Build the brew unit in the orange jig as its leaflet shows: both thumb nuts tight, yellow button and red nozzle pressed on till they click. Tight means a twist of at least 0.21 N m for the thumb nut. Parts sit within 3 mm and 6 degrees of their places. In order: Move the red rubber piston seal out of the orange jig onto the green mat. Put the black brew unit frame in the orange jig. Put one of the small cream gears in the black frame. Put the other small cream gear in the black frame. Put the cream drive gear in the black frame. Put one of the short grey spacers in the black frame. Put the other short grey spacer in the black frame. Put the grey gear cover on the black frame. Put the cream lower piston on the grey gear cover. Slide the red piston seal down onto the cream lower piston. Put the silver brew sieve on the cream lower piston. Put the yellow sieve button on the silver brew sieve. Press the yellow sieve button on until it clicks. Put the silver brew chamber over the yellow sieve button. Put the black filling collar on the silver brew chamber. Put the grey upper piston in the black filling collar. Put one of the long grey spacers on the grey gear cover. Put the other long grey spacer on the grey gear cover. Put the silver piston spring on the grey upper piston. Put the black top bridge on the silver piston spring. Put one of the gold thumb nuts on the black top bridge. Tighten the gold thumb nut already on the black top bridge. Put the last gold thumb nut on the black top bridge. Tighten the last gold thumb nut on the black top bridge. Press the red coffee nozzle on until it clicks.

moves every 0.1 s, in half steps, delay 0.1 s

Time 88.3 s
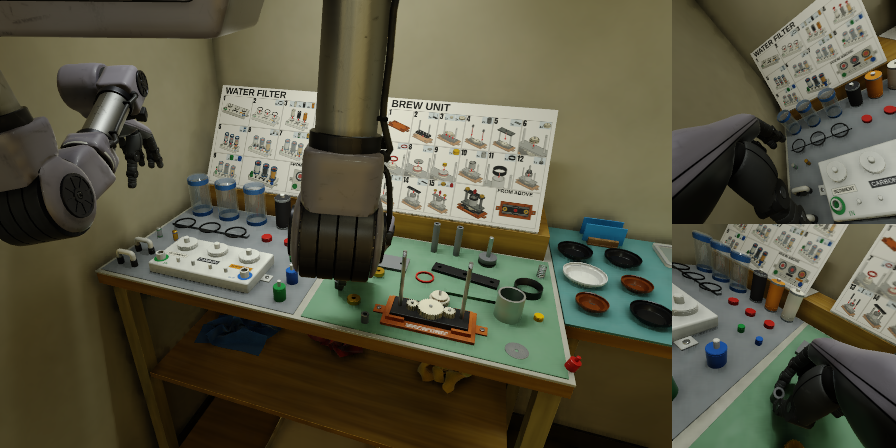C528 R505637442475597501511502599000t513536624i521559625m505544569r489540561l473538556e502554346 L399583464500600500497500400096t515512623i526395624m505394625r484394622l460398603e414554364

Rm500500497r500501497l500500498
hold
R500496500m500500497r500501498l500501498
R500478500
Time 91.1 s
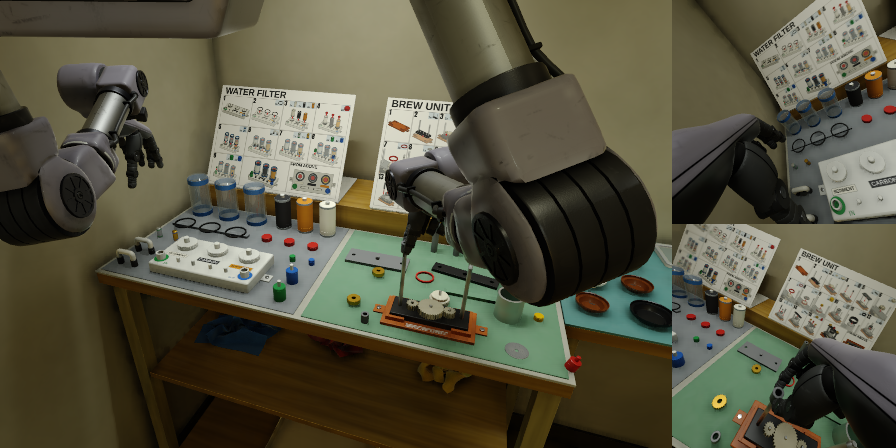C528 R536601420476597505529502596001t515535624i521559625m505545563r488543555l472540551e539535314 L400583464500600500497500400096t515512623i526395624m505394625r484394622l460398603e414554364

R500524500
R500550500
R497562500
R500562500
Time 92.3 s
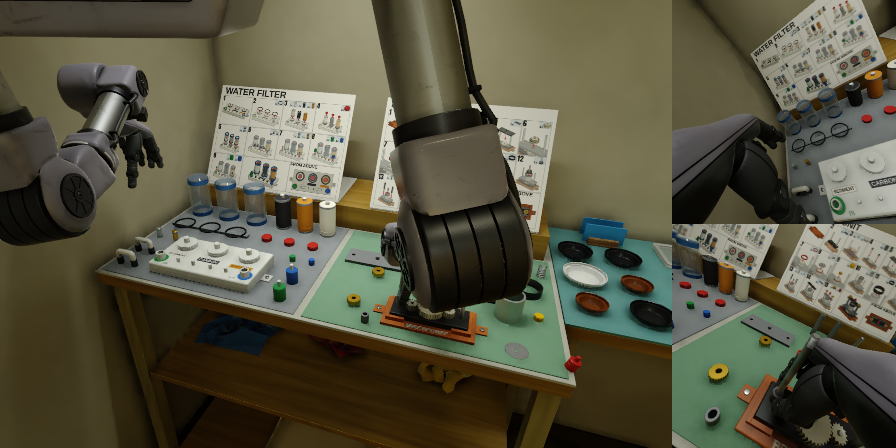C528 R536632420476597505529502596001t515535624i521559625m505545563r488543555l472541551e526545324 L399583464500600500497500400096t515512623i526395624m505394625r484394622l460398603e414554364

R500504500t501505499i500496499
Rt500499500i500501500
hold
Rt500499500
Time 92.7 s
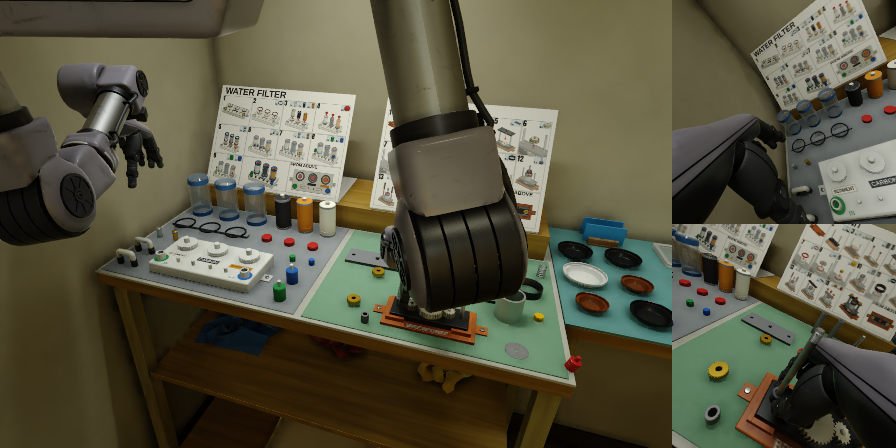C528 R536632420476597505529502596004t515533624i522561626m505545563r488543555l472541551e526545324 L400583464500600500497500400096t515512623i526395624m505394625r484394622l460398603e414554364

Ri500501500
Rt500497500i500503500
Rt501492500i501507500m500499503r500499503l500499502
Rt501490500i501509500m500499507r500497506l501498505
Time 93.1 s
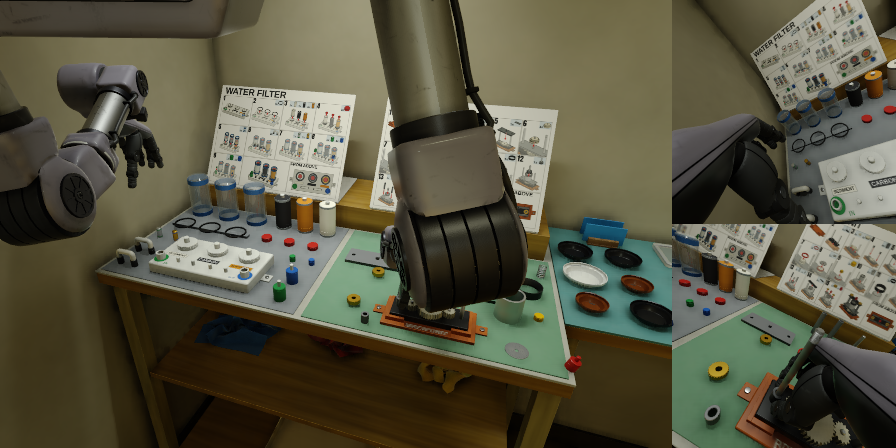C528 R536632420476597505529502596009t515530625i522564625m505544563r488543556l472540551e526545324 L399583464500600500497500400096t515512623i526395624m505394625r484394622l460398603e414554364

Rt500493500i500506500m500498507r500498507l501498506
Rm500500506r500499506l500499505
Rm500500505r500500504l500499503
Rr500500503l500499502
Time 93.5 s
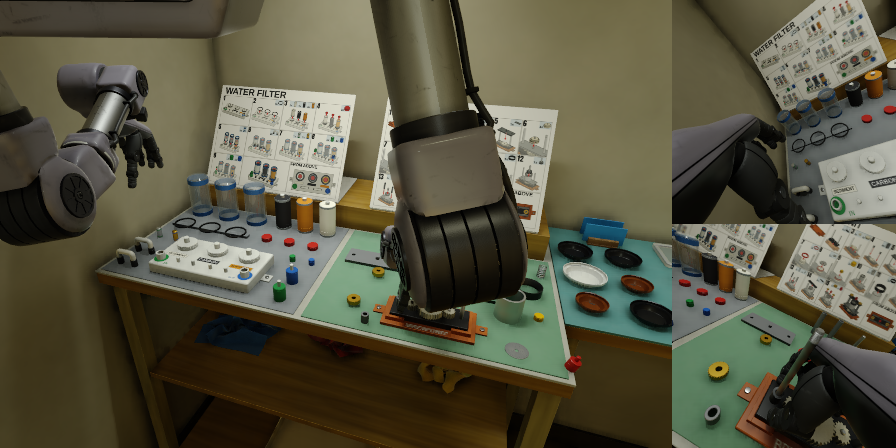C528 R536632420476597505529502596018t515523625i523570626m505543572r489540564l473538558e526545324 L399583464500600500497500400096t515512623i526395624m505394625r484394622l460398603e414554364

hold
Rl500500501
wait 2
R500468500
R500432500
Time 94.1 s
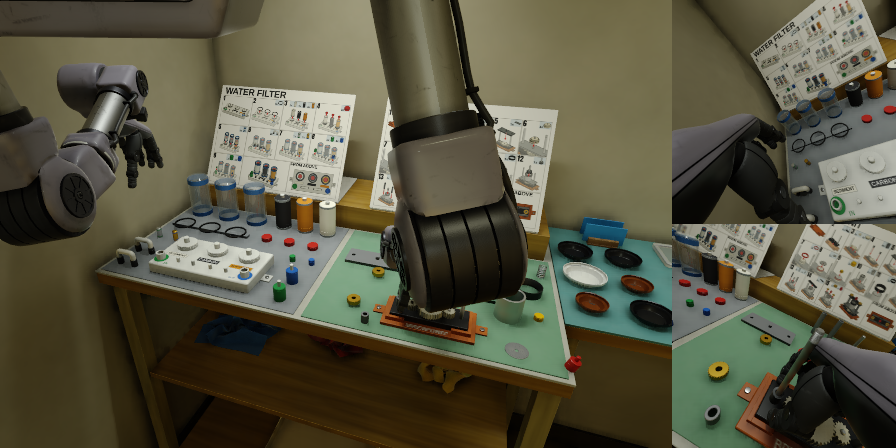C528 R536629420476597505529502596019t515523625i523570626m505543574r489541566l473537560e527545323 L399583464500600500497500400096t515512623i526395624m505394625r484394622l460398603e414554364

R501412499
R497402500
R486402497500504500500
R471416489500508500500t500503500i500499500
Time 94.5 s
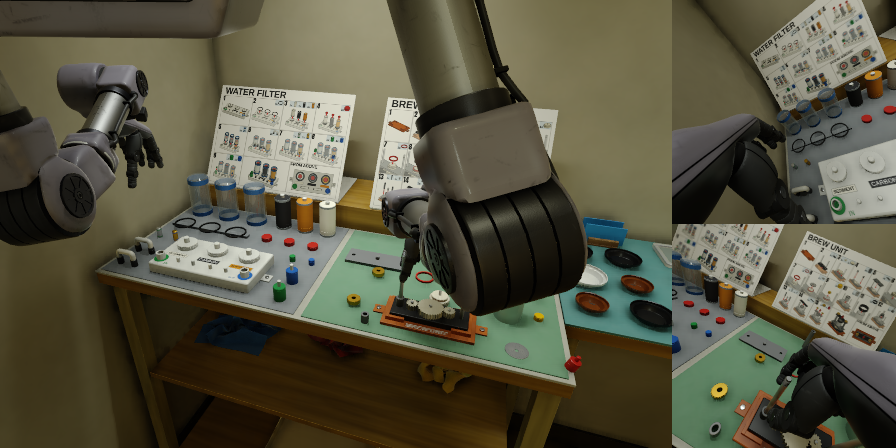C528 R535609419476597506531502595019t515523625i523570626m505543574r489541566l473537560e532538315 L400583464500600500497500400096t515512623i526395624m505394625r484394622l460398603e414554364

R443462476500516503500
R423510467501522504500t500508499i499493499m500500499r500500499l500500499
R435552473501518501500t500501500i500498500m500501500r500499500l500501500
R461574484500512500500t500505499i499496499l500500499
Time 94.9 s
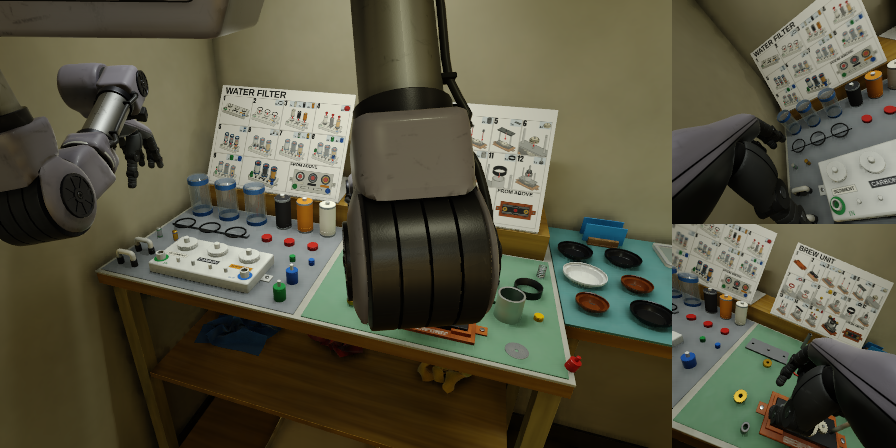C528 R521609414476597509543502590011t515528624i522565625m505543573r489540565l473538559e508539310 L399583464500600500497500400096t515512623i526395624m505394625r484394622l460398603e414554364

R485580495t500498500i500501500m500500501r500500501l500500501
R496578498
R500572500i500502501
R500560500
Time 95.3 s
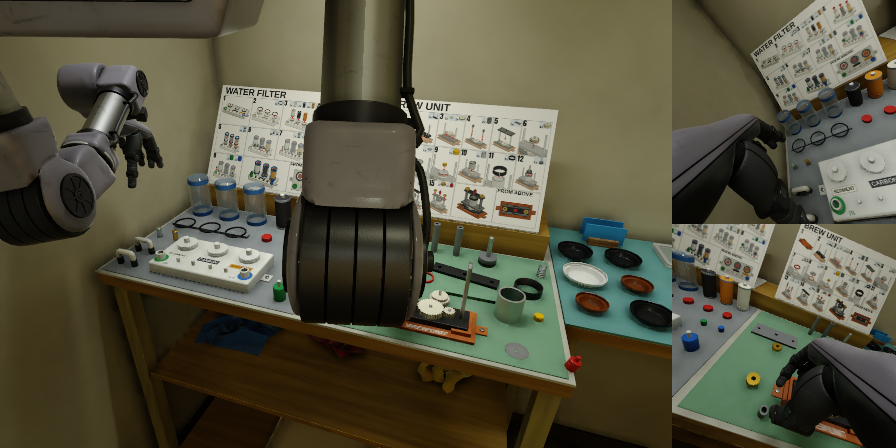C528 R520625413476597510545502589013t515527624i522566625m505543574r489540566l473538560e505542316 L400583464500600500497500400096t515512623i526395624m505394625r484394622l460398603e414554364

R500536500
hold
hold
hold
R496516501
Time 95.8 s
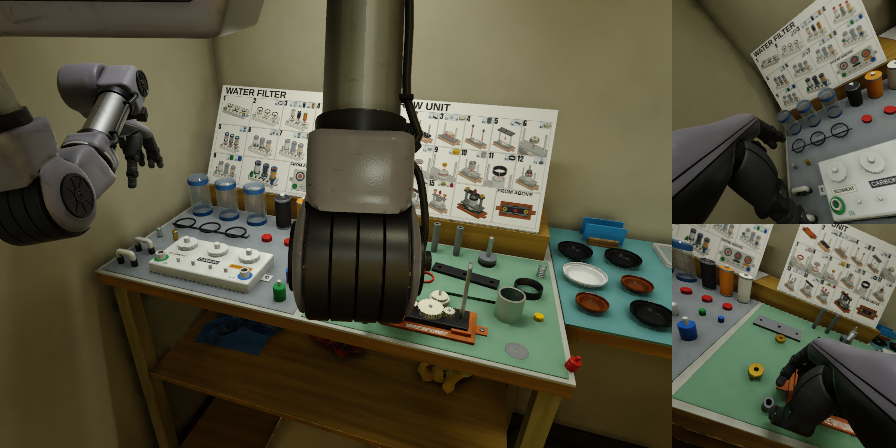C528 R520630413476597510545502589014t515527624i522567626m505543574r489540566l473538560e505544317 L400583464500600500497500400096t515512623i526395624m505394625r484394622l460398603e414554364

R491530502
R493534501
R497528500
R500518500
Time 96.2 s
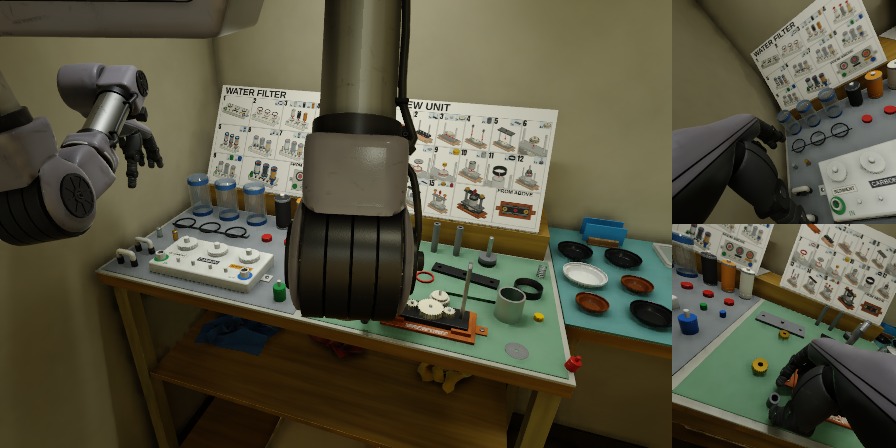C528 R518636413476597510545502589014t515527624i522567626m505543574r489540566l473538560e504545321 L399583464500600500497500400096t515512623i526395624m505394625r484394622l460398603e414554364

hold
hold
R500500500
Rt500503500i500496500
Rt500505500i499494500
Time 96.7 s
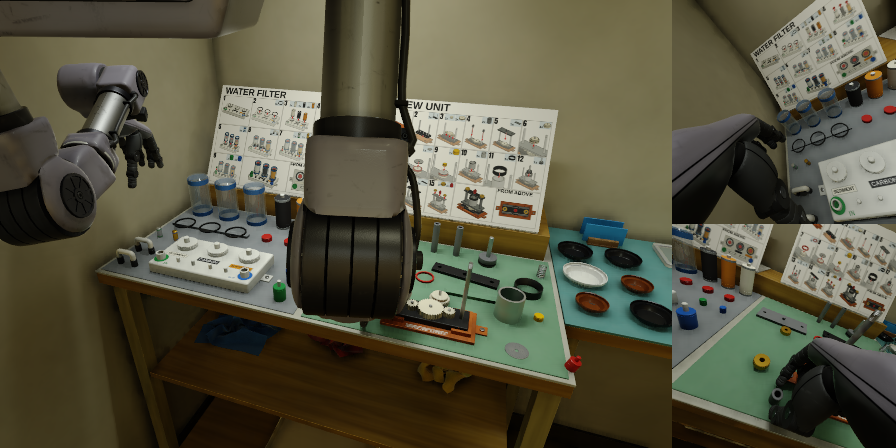C528 R518637413476597510545502589013t515527624i522567626m505543574r489540566l473538560e504546321 L400583464500600500497500400096t515512623i526395624m505394625r484394622l460398603e414554364

Ri499494500
Rt500504500i499494500
Rt500503500i499494500
Rt500504500i499494499
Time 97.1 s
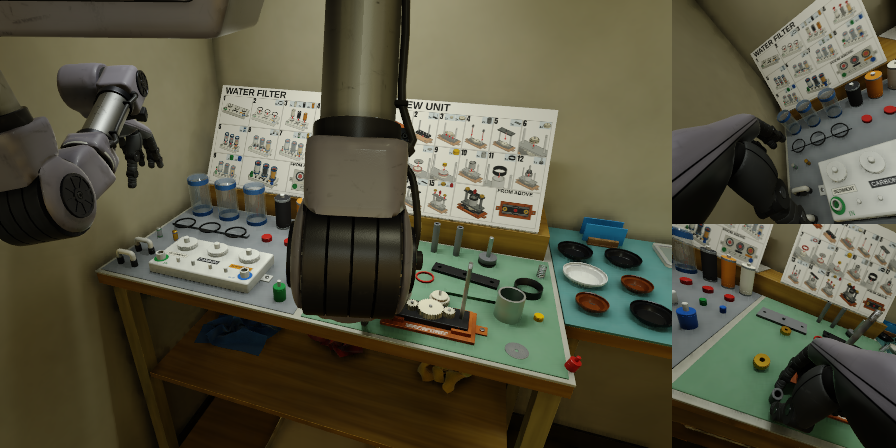C528 R518637413476597510545502589005t515532624i522559626m505543574r489540566l473538560e504546321 L400583464500600500497500400096t515512623i526395624m505394625r484394622l460398603e414554364

Rt500503499l500500499
Rt501510497i499490496m500500497r500500498l500500498
Rt502516495i499484493r500500497l500500497
Rt503517494i499484492m500500497r500500497
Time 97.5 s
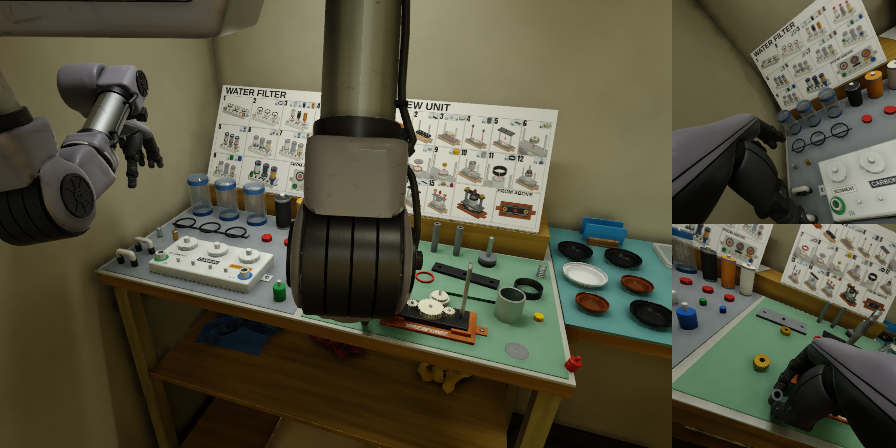C528 R518637413476597510545502589002t514533624i521557626m505543573r489540565l473538558e504546321 L399583464500600500497500400096t515512623i526395624m505394625r484394622l460398603e414554364

Rt503515495i499486494m500500497r500500497l500500498
Rt504509497i500492497m500500497r500500497l500500498
Rt504507498i500493498m500500497r500500497l500500498
Rm500500497r500500497l500500498
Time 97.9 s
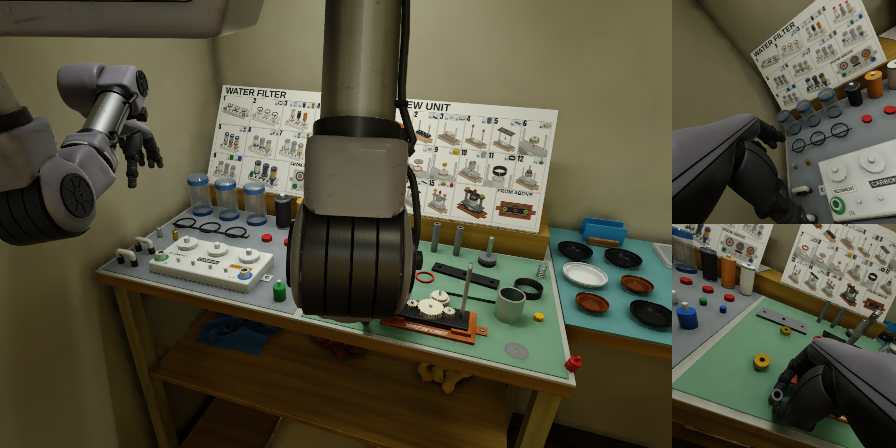C528 R518637413476597510545502589002t514534624i521556625m505544569r489540561l473538556e504546321 L399583464500600500497500400096t515512623i526395624m505394625r484394622l460398603e414554364

Rm500500497r500501497l500501498
R500488500m500500497l500501498
R500464500
R500436500t501507498m500501498r500501499l500501498
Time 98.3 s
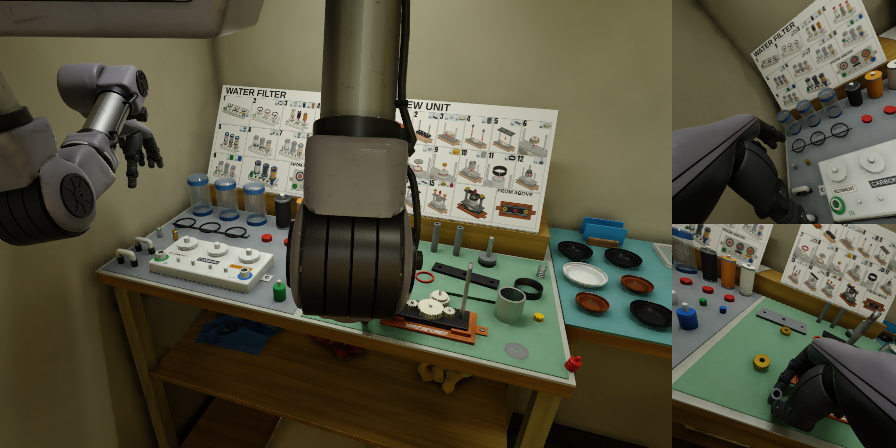C528 R518635414476597510545502589002t515533624i521557626m505544565r488541558l473539553e504545319 L399583464500600500497500400096t515512623i526395624m505394625r484394622l460398603e414554364

R500414500
R503402500t501508498i499491497r500501499l500501499
R507400499500502500500t502510498i499489496
R523404498500504500500t503512497i499487495
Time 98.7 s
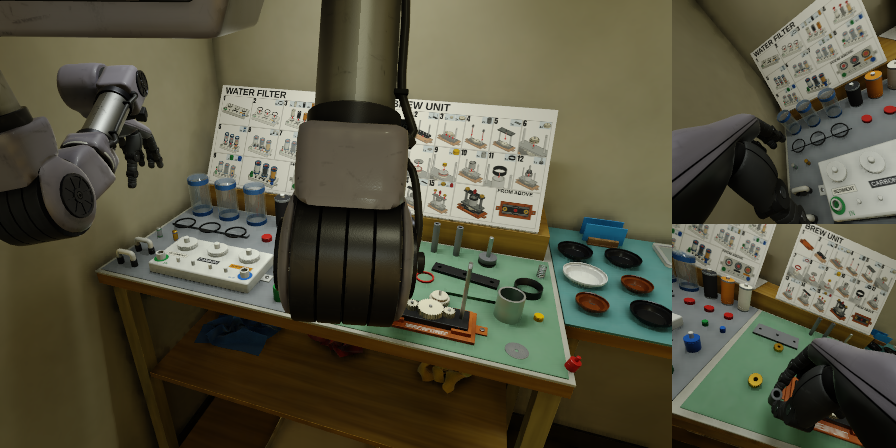C528 R519616413476597510545502589002t514533624i521557626m505545564r488542557l472540551e503540312 L399583464500600500497500400096t515512623i526395624m505394625r484394622l460398603e414554364

R548414496500510500500t504514496i499486495m500500499
R570430496500514500500t504515495i499485494
R581438493500518500500t504517494i499483493r500501499
R590450491500520500500
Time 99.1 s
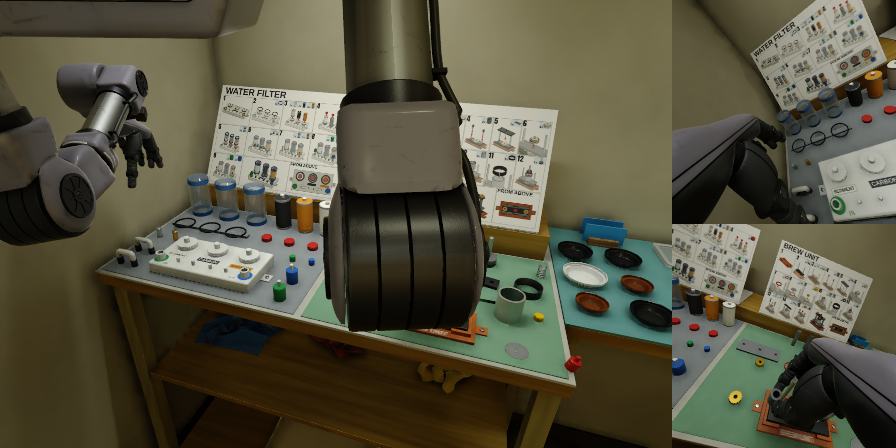C528 R530599413477597512553502585001t514534624i521556626m505545563r488543556l472540551e523534306 L399583464500600500497500400096t515512623i526395624m505394625r484394622l460398603e414554364

R595466491500520500500
R599484493500522500500
R598502491500522500500
R590518491500520500500
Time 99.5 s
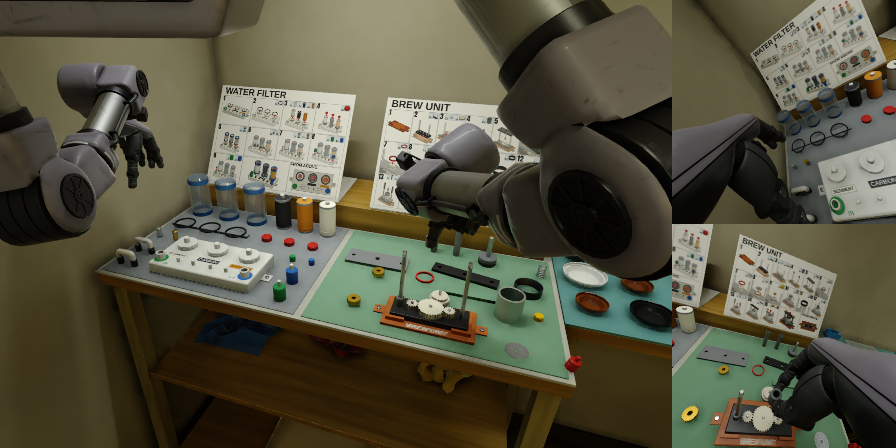C528 R551593411479597515565502576001t514535624i521556626m505545563r488543556l472540551e559515309 L399583464500600500497500400096t515512623i526395624m505394625r484394622l460398603e414554364

R571532494500516500500
R543530496500512500500t504511497i499488495l500501499
R517514498t504509498i499490496
Rt503507498i499491497
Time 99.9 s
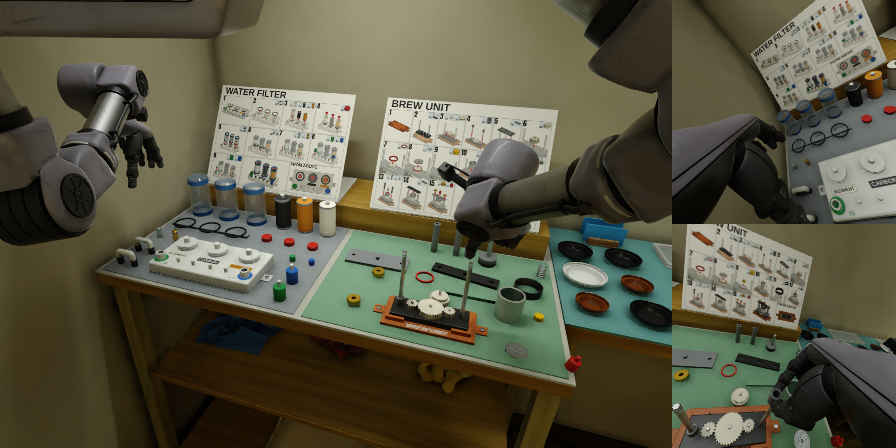C528 R564598410480597517573503569001t514534624i521556626m505545563r488543556l472540551e566512313 L399583464500600500497500400096t515512623i526395624m505394625r484394622l460398603e414554364

Ri500493497
Rr500499501l500499501
R500502500501500499500m500500501
R503508497
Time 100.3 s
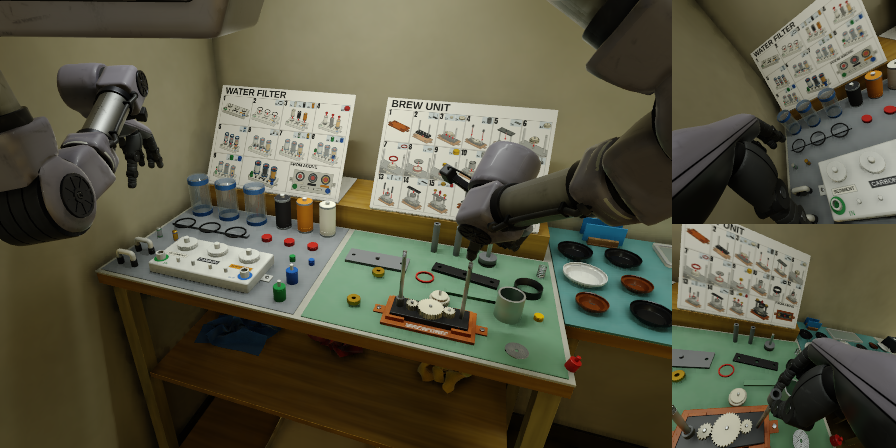C528 R564598410481597517573502569002t515534624i521557626m505545563r488543556l472540551e565512313 L400583464500600500497500400096t515512623i526395624m505394625r484394622l460398603e414554364

R504514496
R503512497
R500508500
hold
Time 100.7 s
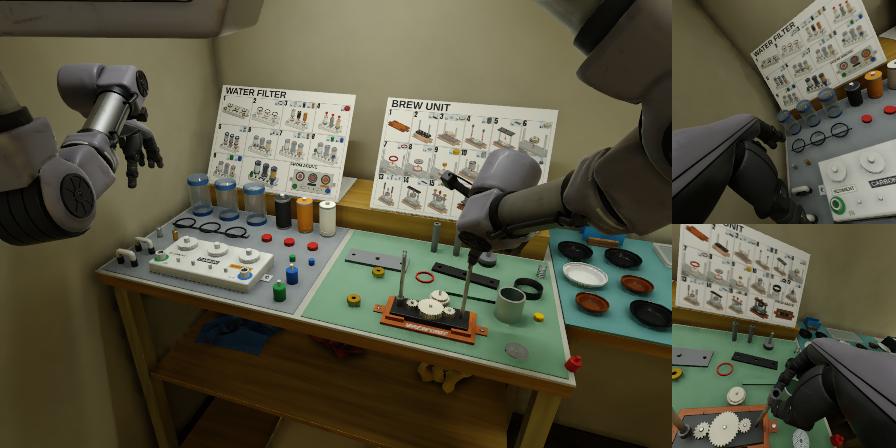C528 R565600409481597518573502569002t515534624i521557626m505545564r488542557l472540551e563514312 L399583464500600500497500400096t515512623i526395624m505394625r484394622l460398603e414554364

R500502500
hold
hold
R500524500
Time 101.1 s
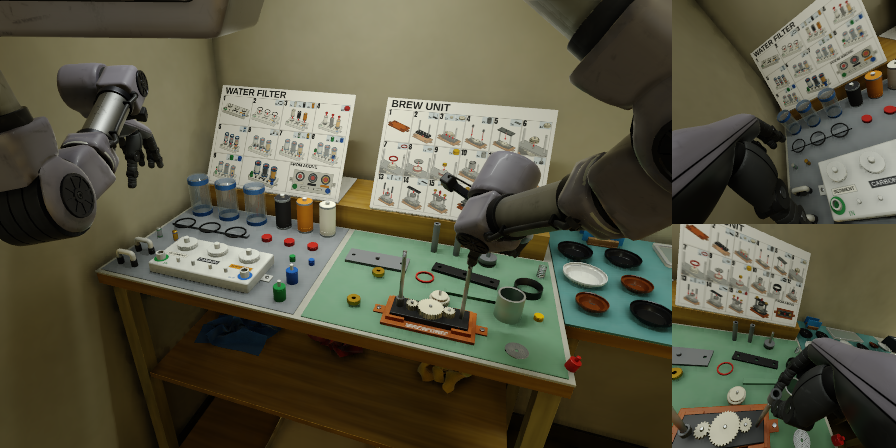C528 R565601409481597518573502569002t515534624i521557626m505545564r488542557l472540551e563515312 L399583464500600500497500400096t515512623i526395624m505394625r484394622l460398603e414554364

R500548500
R497560500501500501500
R500560500t502508498i499491497
R499562501t502510497i499490496
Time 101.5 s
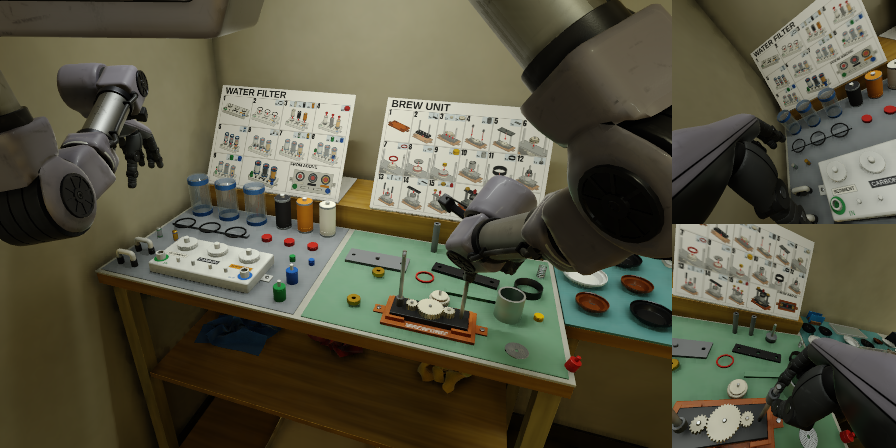C528 R565613409481596518573502569001t515534624i521556625m505545564r488542557l472540551e551526313 L400583464500600500497500400096t515512623i526395624m505394625r484394622l460398603e414554364

R499560501t502512496i499488495m500500499r500500499
R499562501t503513496i499487495
R499560499t503515495i499485494
R499550499
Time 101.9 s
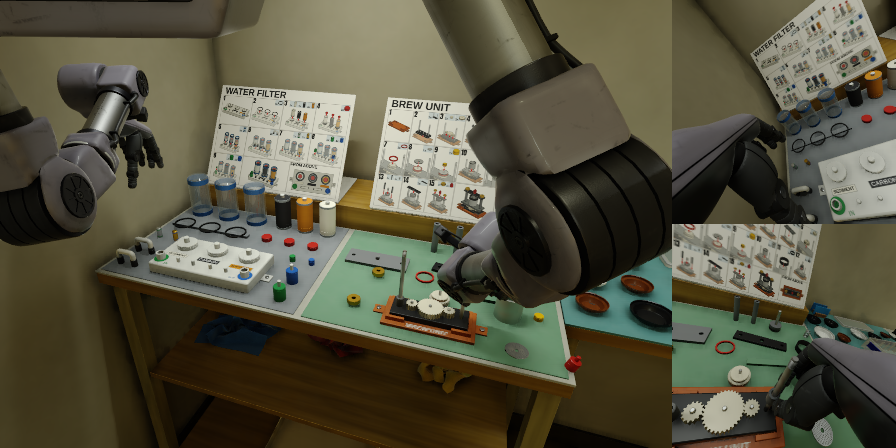C528 R565626409481596518573502569000t514536623i521555625m505545563r488542556l472540551e543535317 L400583464500600500497500400096t515512623i526395624m505394625r484394622l460398603e414554364

R497536500i499484493l500500499
R499520501t504514495
R500510500t503511496i499488495
Rt501504499i499496499l500500501
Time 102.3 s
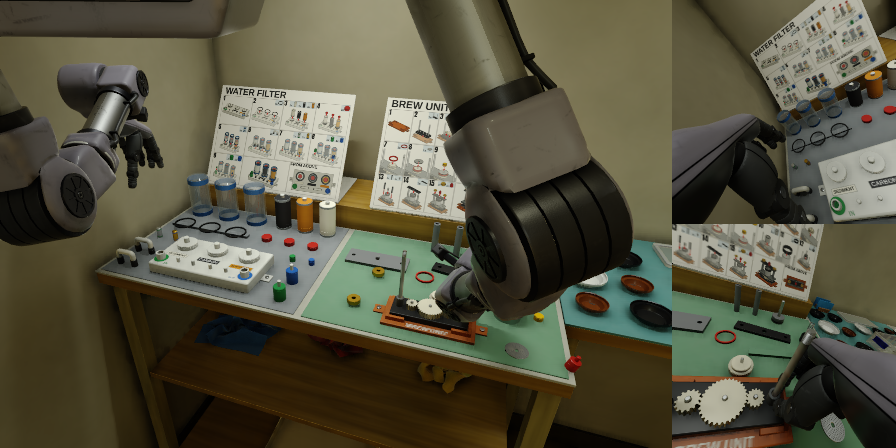C528 R565632409481596518573502569000t514536623i521555625m505545563r488542556l472540550e540538320 L400583464500600500497500400096t515512623i526395624m505394625r484394622l460398603e414554364

Rt500499500i500501500l500500501
hold
Rt500499500
Ri500501500
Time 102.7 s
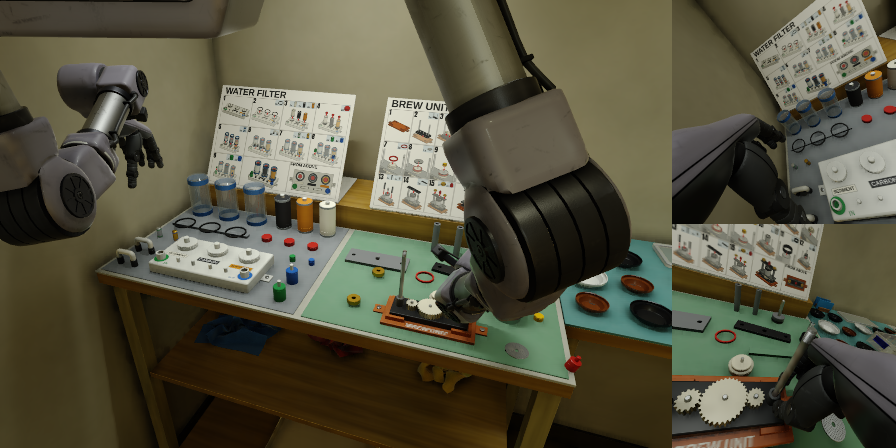C528 R565632409481596518573502569002t513534623i521557626m505545563r488542556l472540551e540538320 L400583464500600500497500400096t515512623i526395624m505394625r484394622l460398603e414554364

Rt500497500i500503500
Rt501492500i501509499m500499503r500499503l500499502
Rt501489501i501511500m500499507r500498506l500499504
Ri501509500m500498507r500498507l501498505
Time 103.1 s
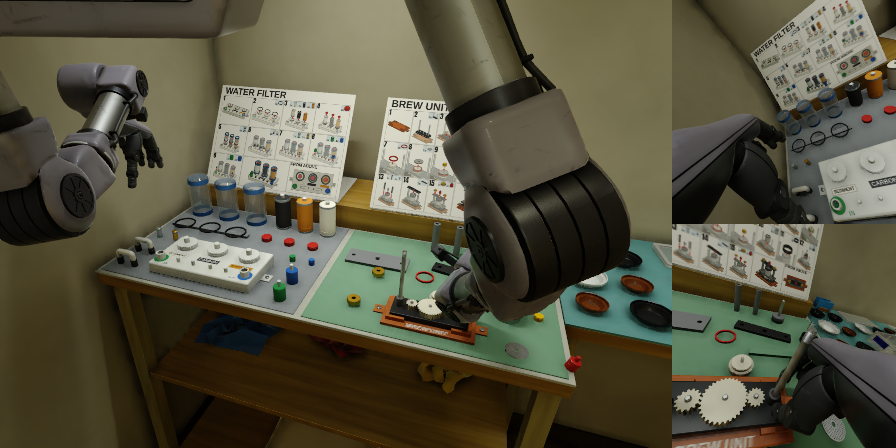C528 R565632409481596518573502569013t514527624i522565625m505543566r488541559l473539554e540538320 L399583464500600500497500400096t515512623i526395624m505394625r484394622l460398603e414554364

Rt501496500m500500506r500499506l500499505
Rt501499500m500501505r500500504l500499504
hold
Rm500500502
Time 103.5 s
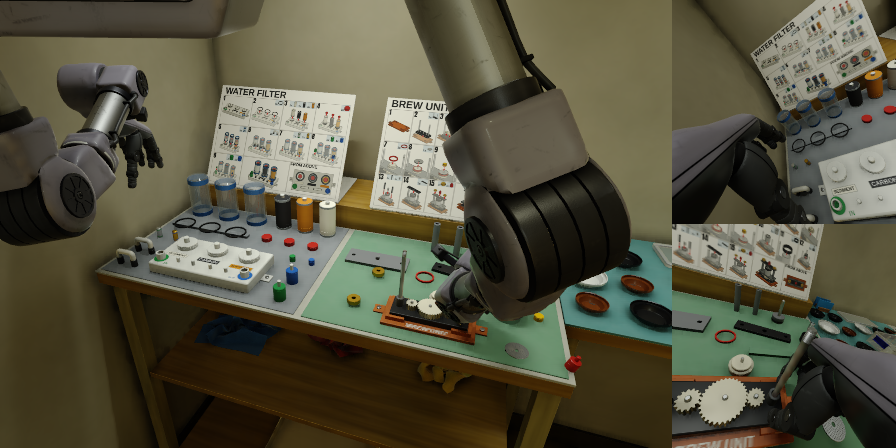C528 R565632409481596518573502569019t515523624i523570625m505544574r489540565l473537559e540538320 L399583464500600500497500400096t515512623i526395624m505394625r484394622l460398603e414554364

Rr500500501
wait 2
R500480500
R500454500
R501426499
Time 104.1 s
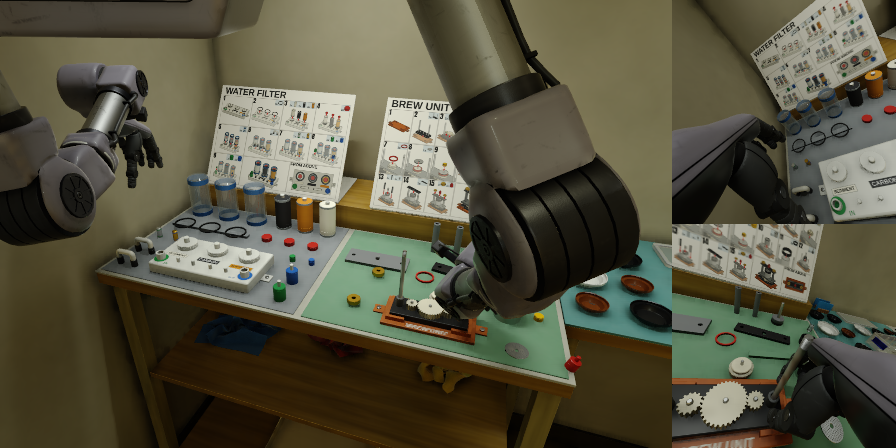C528 R565627409481596518573502569019t515523624i523570625m505543574r489540566l473537559e542535317 L399583464500600500497500400096t515512623i526395624m505394625r484394622l460398603e414554364

R500408500
R500398500
R500398500
R500416500
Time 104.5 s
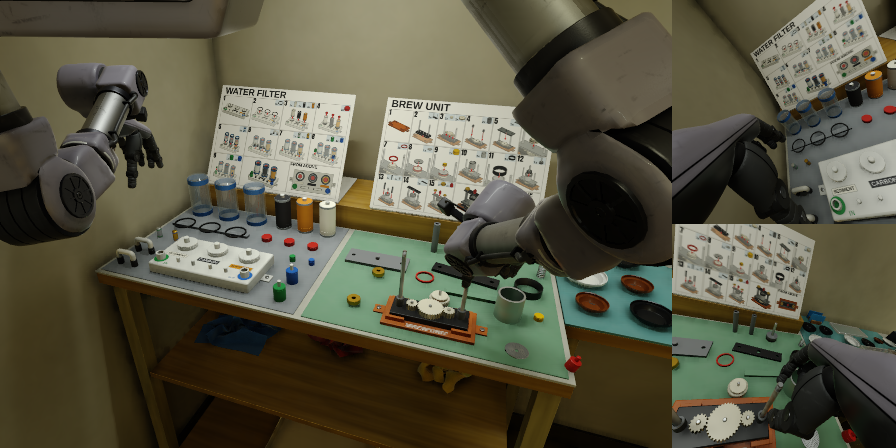C528 R565606409481597518573502569019t515523624i523570625m505543574r489540566l473537559e558520312 L400583464500600500497500400096t515512623i526395624m505394625r484394622l460398603e414554364

R499434501
R499462501
hold
hold
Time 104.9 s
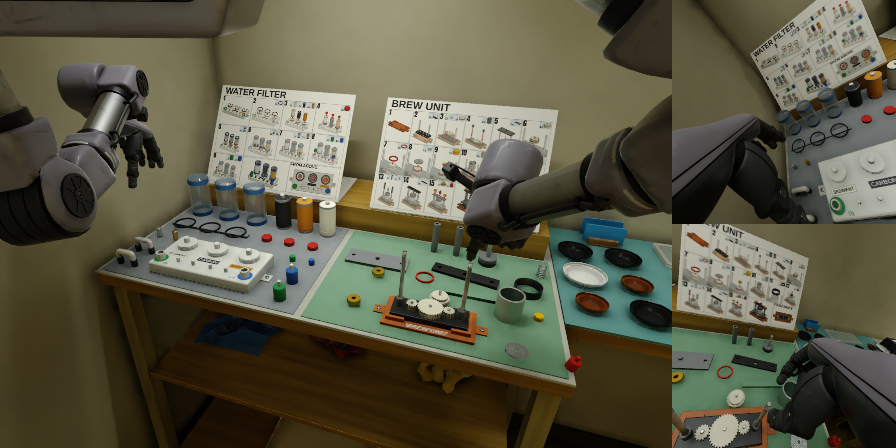C528 R565597409481596518573502569019t515523624i523570625m505543574r489540566l473537559e568509314 L400583464500600500497500400096t515512623i526395624m505394625r484394622l460398603e414554364

hold
hold
Rt500496501i501505502
Rt500486502i502517503
Rt500474501i502525501
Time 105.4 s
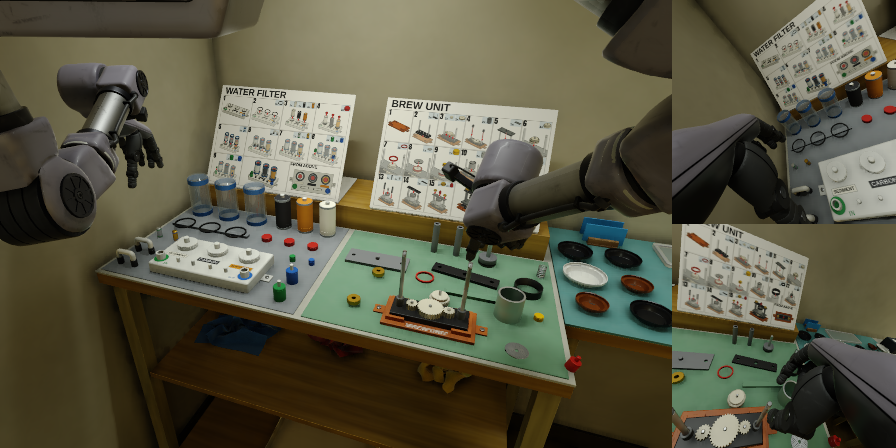C528 R565597409481596518573502569024t515520625i523574627m505543574r489540566l473537559e568509314 L399583464500600500497500400096t515512623i526395624m505394625r484394622l460398603e414554364

Rt500472498i502527497
Rt501480496
hold
Rt500496499
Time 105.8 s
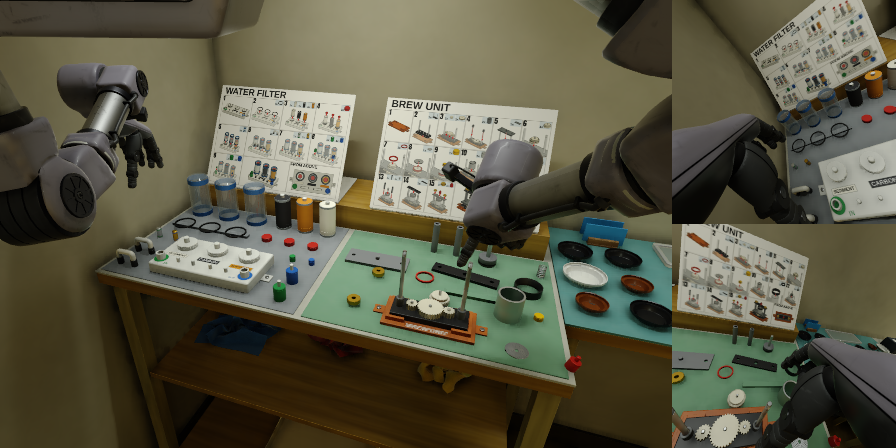C528 R565597409481596518573502569068t515490624i526604625m505543574r489540566l473537559e568509314 L400583464500600500497500400096t515512623i526395624m505394625r484394622l460398603e414554364

hold
hold
R489512521499496496500t500507502i500498501
R476524544495490491500t500510501i500495501
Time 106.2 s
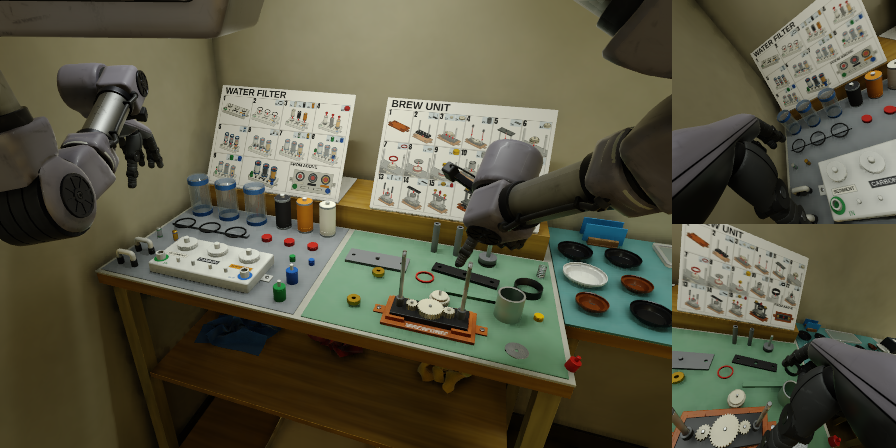C528 R565597409481597518572501569071t515488623i526604625m505543574r489540566l473537559e565513313 L400583464500600500497500400096t515512623i526395624m505394625r484394622l460398603e414554364

R458536569493486487500t500511501i499492501
R456542582492482483500t500510500i499491500
R450548587491480484500t500509495i499491499
R448548588489478483500t500510490i499491495
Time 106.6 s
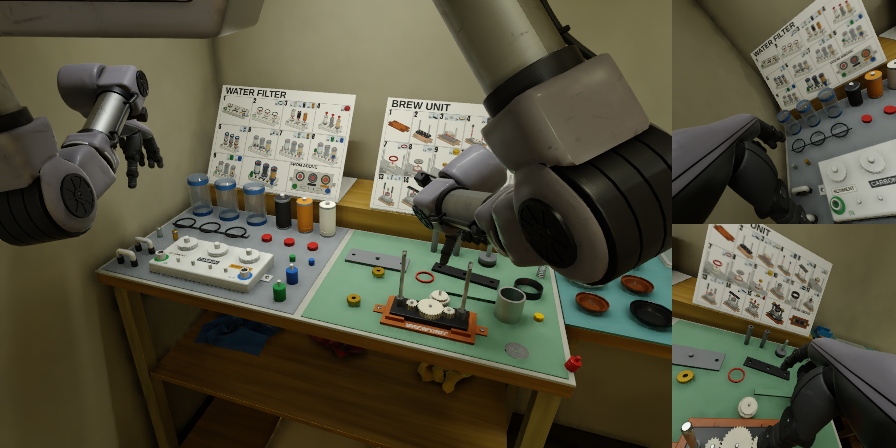C528 R557605425489599511564498577051t515502624i525593626m505543574r489540566l473537559e538541323 L399583464500600500497500400096t515512623i526395624m505394625r484394622l460398603e414554364

R447548593491478481500t500510486i499490490
R447546590492480483500t500510488i500490487
R450548590491480481500t500509493i500491489
R450548590491478481500t500510498i499491494
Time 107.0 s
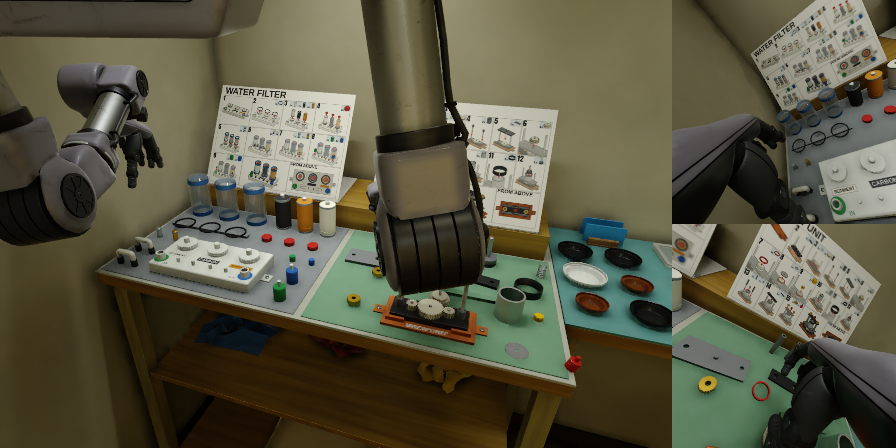C528 R545616444501600503551497586030t516516609i524579613m505543574r489540566l473537559e517554346 L399583464500600500497500400096t515512623i526395624m505394625r484394622l460398603e414554364

R448548588491478484500t500510500i499491498
R448550586491480484500t500504500i499490500
R457550572493484487500i500495500
R470548553496488490500i500495500
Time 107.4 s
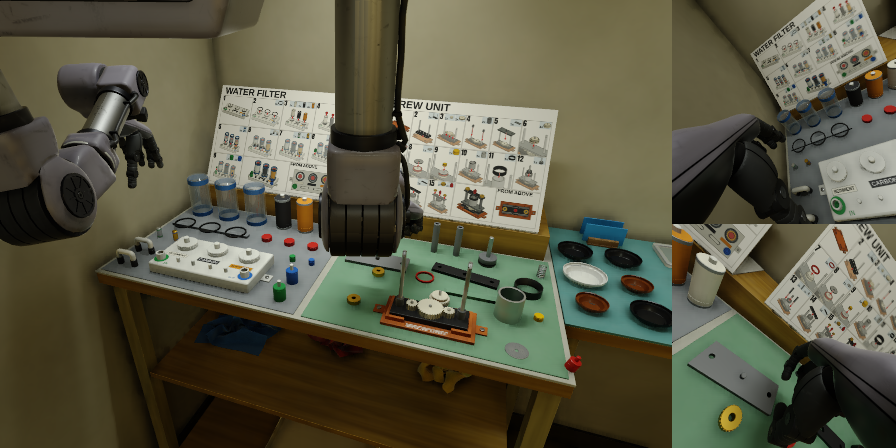C528 R535627463514599497536498593015t516525608i523567610m505543574r489540566l473537559e506556367 L399583464500600500497500400096t515512623i526395624m505394625r484394622l460398603e414554364

R486530526t500501500
R495512507t500502500
R501502499t500504500
R501500499500500500500t500502499i500497499
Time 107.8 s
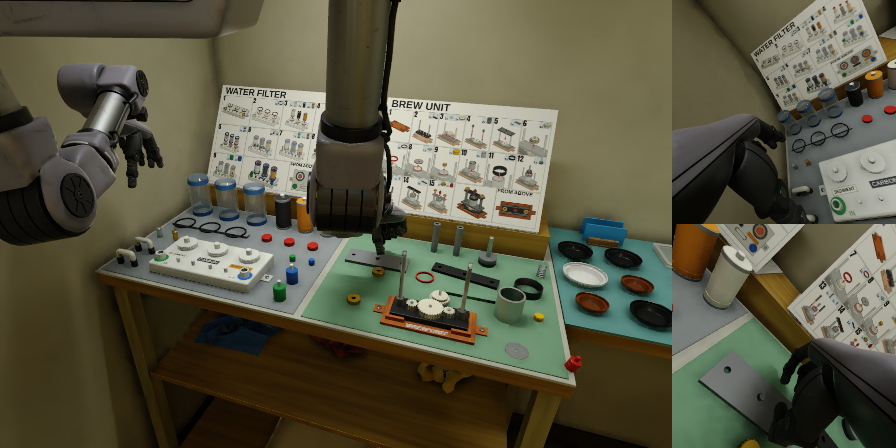C528 R532632468517598496533498594012t516526608i522564610m505543574r489540566l473537559e505555373 L400583464500600500497500400096t515512623i526395624m505394625r484394622l460398603e414554364

Rt500500499i500500499
Rt500499500i500499500
R499502499t500501501i500501501
R493516501
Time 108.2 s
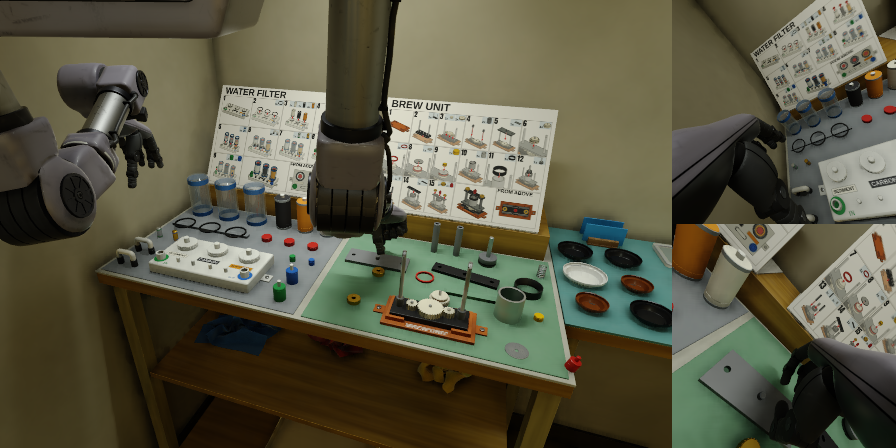C528 R532632468517598496533498595010t516528608i522563610m505543574r489540566l473537559e505555373 L400583464500600500497500400096t515512623i526395624m505394625r484394622l460398603e414554364

R486532505i500501500
R488534505
R494530503
R500518500
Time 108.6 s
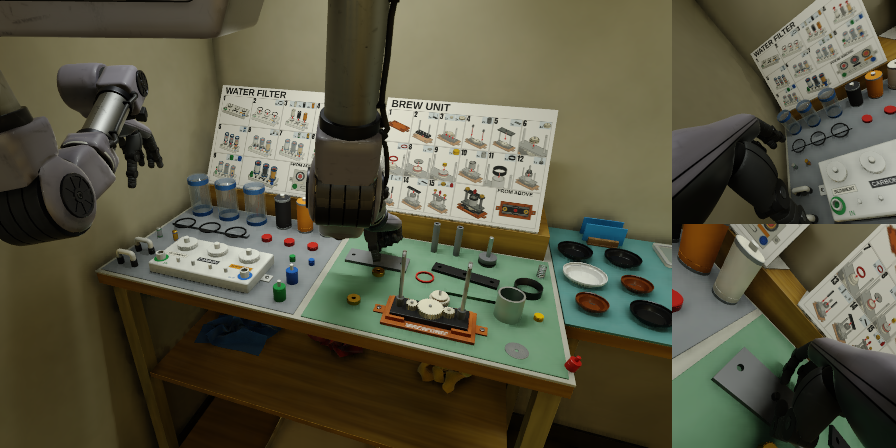C528 R529640469517598496533498594010t516529609i522563610m505543574r489540566l473537559e505555377 L399583464500600500497500400096t515512623i526395624m505394625r484394622l460398603e414554364

R500508500
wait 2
Rt500502500i500499500
Rt500505500i500495500
hold
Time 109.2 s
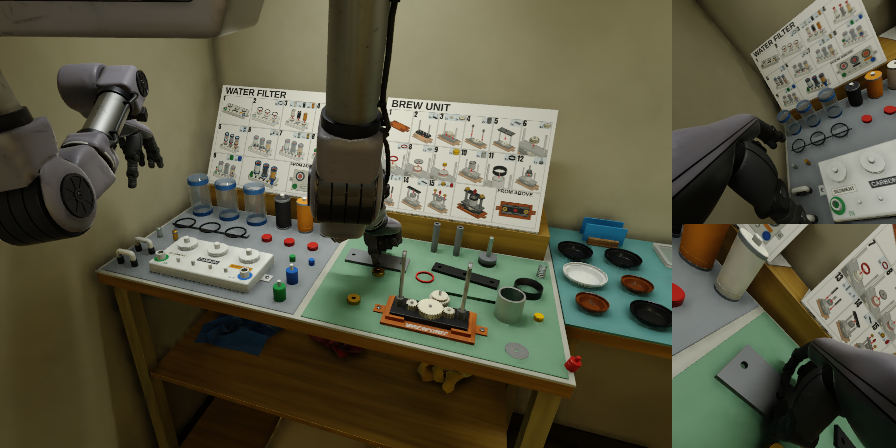C528 R529640469517598496533498595008t515530608i522563609m505543574r489540566l473537559e505555377 L400583464500600500497500400096t515512623i526395624m505394625r484394622l460398603e414554364

Ri500495500
Rt500498500i500495500
Rt500497500i500496500
Ri500496500
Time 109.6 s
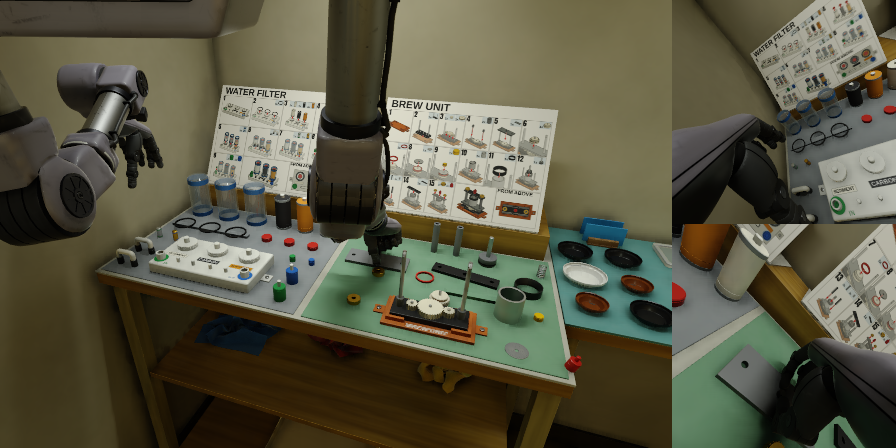C528 R529640469517598496533498594002t515532608i522556609m505543574r489540566l473537559e505555377 L400583464500600500497500400096t515512623i526395624m505394625r484394622l460398603e414554364

Ri499496500
Ri500498500
Rt501506499i500498499m500500499r500500499
Rt501510497i500495496m500500497r500500497l500500498
Rt501512496i499492495
